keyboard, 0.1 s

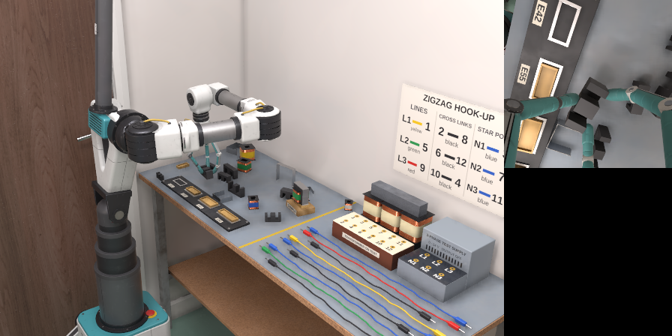R -171 955 2070, 6 100 2, 88 -7 46, 42, tips 0 -19 200, 27 16 200, -27 16 199. Base. Camera 1837, 0 42 91, 100 0 0

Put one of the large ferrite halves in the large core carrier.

> d2 f1 s21 q1 l1 x15
